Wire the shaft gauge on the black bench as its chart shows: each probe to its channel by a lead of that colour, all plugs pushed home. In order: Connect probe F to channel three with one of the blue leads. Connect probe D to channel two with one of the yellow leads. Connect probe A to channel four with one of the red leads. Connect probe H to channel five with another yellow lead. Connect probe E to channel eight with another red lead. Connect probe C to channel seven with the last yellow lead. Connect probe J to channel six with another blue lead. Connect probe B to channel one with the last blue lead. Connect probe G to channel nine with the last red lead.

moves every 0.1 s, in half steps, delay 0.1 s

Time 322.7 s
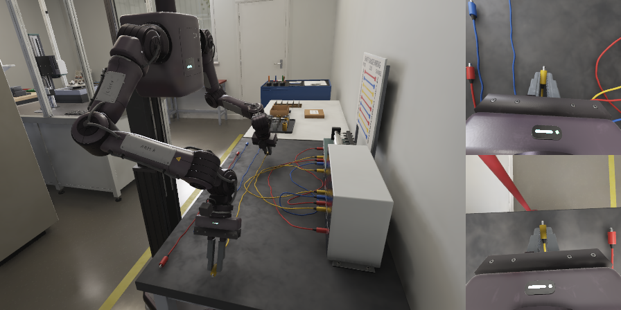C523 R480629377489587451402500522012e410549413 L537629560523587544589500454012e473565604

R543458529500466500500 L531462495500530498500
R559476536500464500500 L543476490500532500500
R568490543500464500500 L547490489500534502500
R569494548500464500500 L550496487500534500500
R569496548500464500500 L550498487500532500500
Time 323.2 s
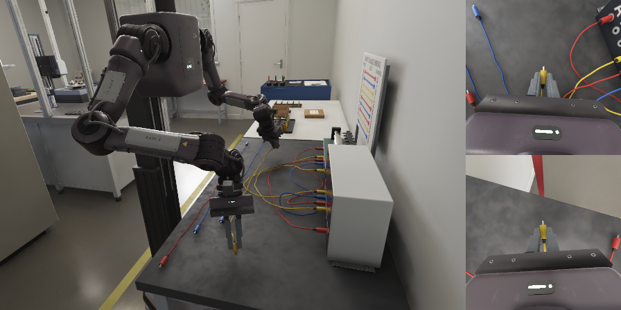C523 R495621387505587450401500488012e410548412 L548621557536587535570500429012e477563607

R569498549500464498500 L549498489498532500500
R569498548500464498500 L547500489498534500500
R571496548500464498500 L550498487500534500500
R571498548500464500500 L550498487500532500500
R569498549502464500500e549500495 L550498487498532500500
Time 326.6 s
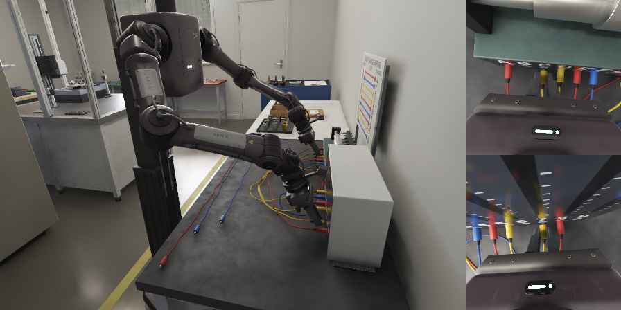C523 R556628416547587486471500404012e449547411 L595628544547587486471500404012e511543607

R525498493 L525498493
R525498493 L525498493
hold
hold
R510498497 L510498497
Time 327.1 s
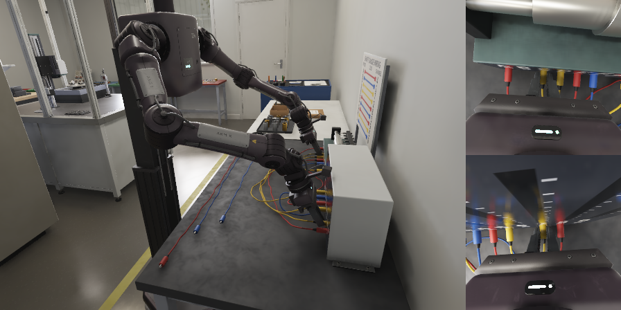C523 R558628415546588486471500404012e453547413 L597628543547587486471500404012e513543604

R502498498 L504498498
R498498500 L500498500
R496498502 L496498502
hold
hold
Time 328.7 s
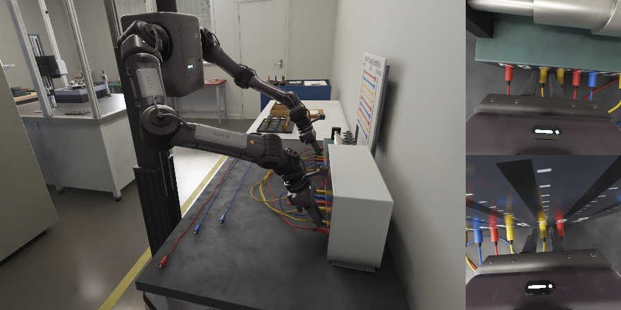C523 R557627416548587486471501404024e449547411 L596627544548587486471500404024e511543607

R467460509500514500500 L470460517500486498500
R459466512500524500500 L465466526500476500500
R454478513500530500500 L462478538500470500500e485494525
R448490517500534500500 L458488552500466500500e481492528
R442496520500536500500 L455496564500464500500e475492532
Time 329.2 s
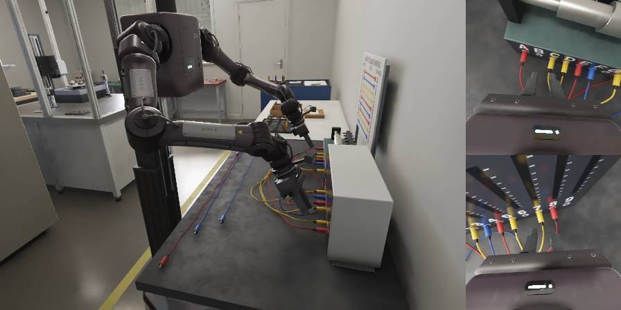C523 R547619419544587477452501412024e442547409 L587619551550586496491500400024e507541615

R435498521500534500500 L448500571500466500500
R429500523498534500500e473514509 L446500575500466500500
R427500523498534500500e472516513 L446498577500466500500
R427500525500534502500e469524523 L444500577500466500500
R429500523500536500500 L444500575500466502500
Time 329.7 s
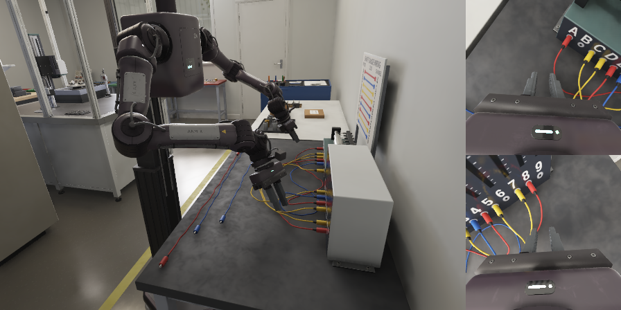C523 R528619425534586463426500433024e432550411 L573619571549586512524500403024e498537626

R429500523500536500500 L446500575500464502500
R429500523500534500500 L446502577500464500500
R427502523500534500500 L444504577500466500500
R427504523500534500500 L444506575502466500500
R429506523500534502500 L444510575502466500500
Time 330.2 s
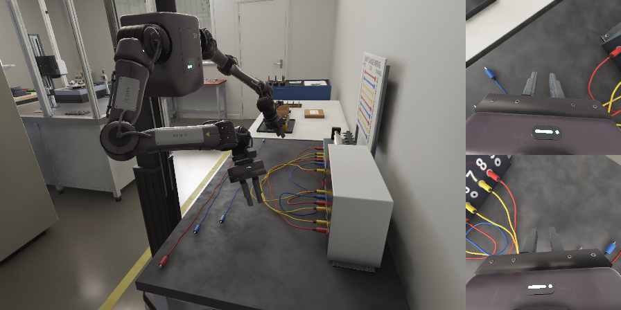C523 R508619432520587454408501462024e421557418 L557620593542587527555499417024e490529635

R429510523500534502500 L446514575500466500500
R431514523500534500500 L448514573500466500500
R440516518500534500500e480506516 L453514563500466500500
R446518514500532500500e484510520 L460512552500468500500
R457516512500530500500 L468512539500470502500e466530500
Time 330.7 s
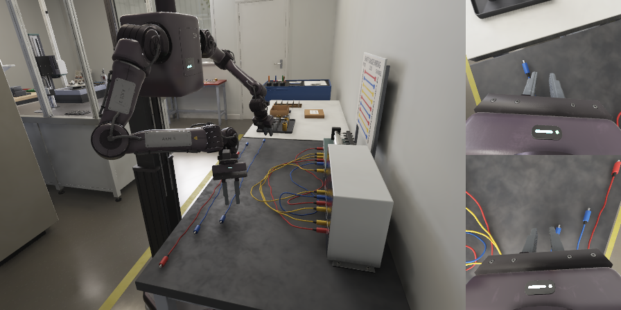C523 R490623438504587450400501494024e412558424 L544624612531587539579499439024e485521640

R467516511500530500500 L474512534502470502500e440564494
R473516507500532500500 L475512530502468500500e436576481
R481514504500532500500 L486508519502466498500e441586466
R492512501500526500500 L491508509502472500500e456580461
R496508500500516500500 L496506502500484500500e473552469
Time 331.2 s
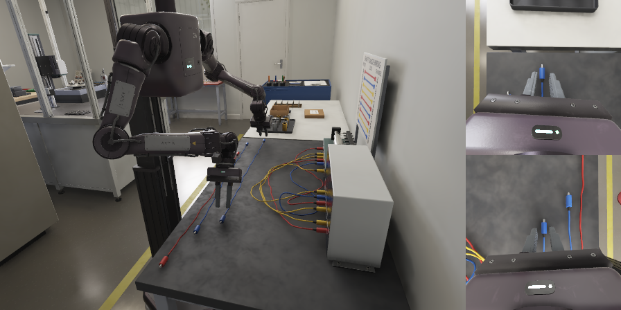C523 R483627440489587451403501523024e409561430 L538627620517587547594500466024e472536636

R498504498500508500500 L498502498500492500500
hold
hold
hold
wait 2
R498500496 L498498496
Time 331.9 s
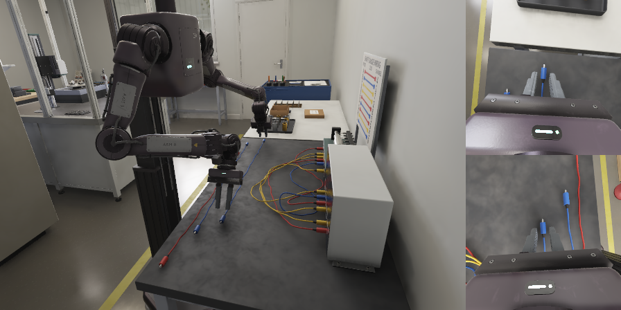C523 R483628440486587452404500529024e410563432 L538628620514587548596500471024e468543632

hold
hold
R498500500 L498496500
hold
R498502500 L498500500
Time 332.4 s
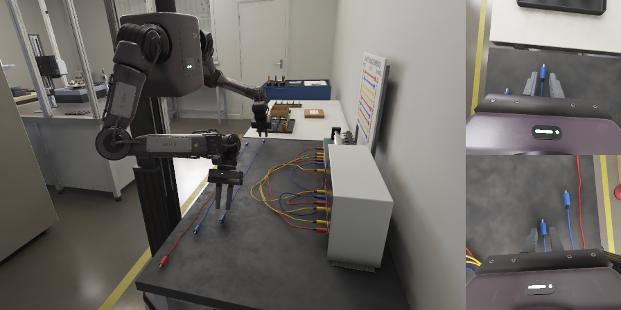C523 R483628440486587452404500529024e410563432 L538628620514587548596500471024e468543632

R498510496 L500510502
R497520492 L501520506
R495528491 L501528508e498502498
R495532491 L501532510e494506495
R497526494 L499524508500498498500e496504496
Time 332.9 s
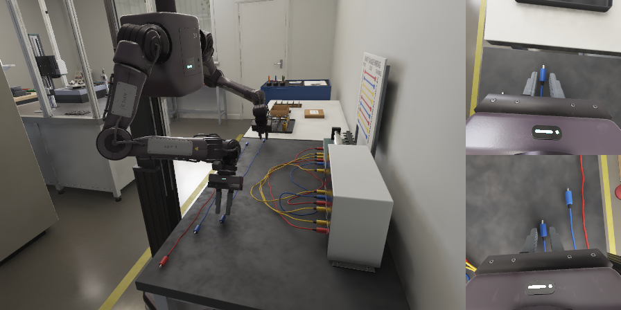C523 R483633438486587452404500529024e411562431 L539633621514587548596500471024e469543632

R496516496 L499512506e498502498
R498506496500500500500 L498506502e498502498
R498500498 L498500500
hold
R496500500500500500476 L498498500500502500476
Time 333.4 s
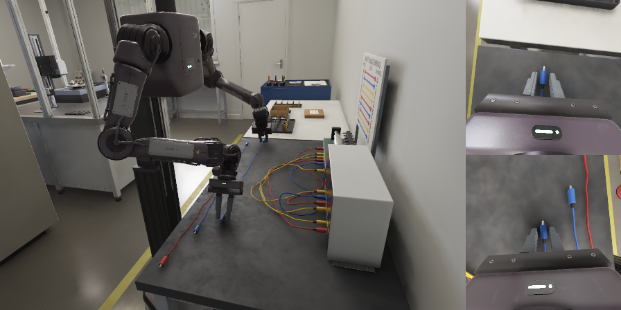C523 R483636437486587452404500529024e412562430 L539636622514587548596500472024e468544632

hold
hold
hold
hold
hold
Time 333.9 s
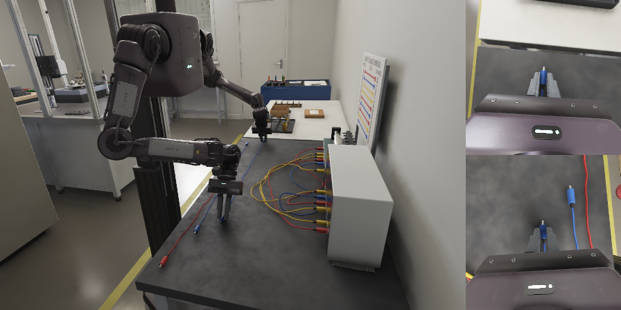C523 R483636437486586452404500529013e412562430 L539636622514587548596500471013e468543632

hold
hold
R498486500 L498484498e488510495
R500470500500498500500 L498468496500502500500e475516489
R504454498500490500500 L499452488502510500500e463516488
R508442497500482500500 L503442476502518500500e459518484
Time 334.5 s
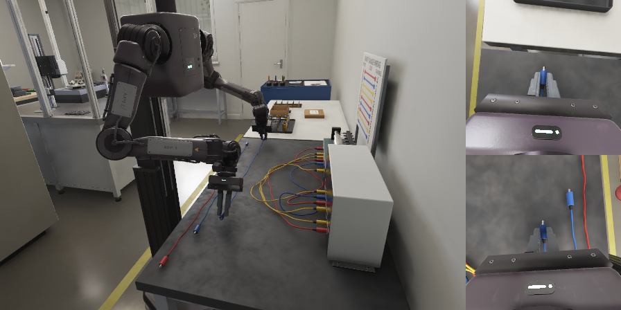C523 R483632438487587452404500527013e411562430 L539632622515587547595500469012e465545631

R519448494500476500500 L506446458500522500500e472520483
R529462493500474500500 L512460439500526500500e495518485
R541478492500472500500 L519478419502528500500
R549490491500472500500 L522490406502528500500
R549498491500472500500 L523496400500528500500
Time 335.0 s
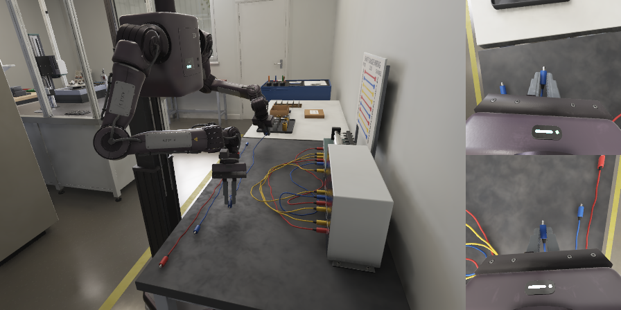C523 R491621436499586450400500503013e411561429 L543621606526586543585501448012e460549627

R549498493500472500500 L523498398498530500500
R549498491500472500500 L521498398498528500500
R549498491502472498500 L521498398498528500500
R549500491502472498500 L521500398500528500500
R549500493500470500500 L521500400500528500500
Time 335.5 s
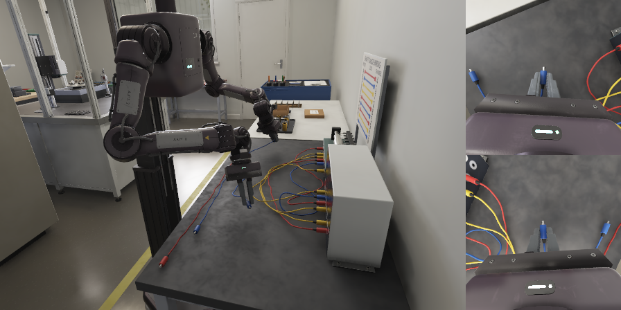C523 R506621434512587452403500476013e419561425 L550621577536586534568501426012e473554621

R549498493500470500500 L523498400498530500500
R551498491500472498500 L523498400498530500500e564506461
R549498493500472498500 L521498400498528500500
R549498493502472500500 L521500398500528500500
R549498493502472500500e540482480 L521500398500528500500
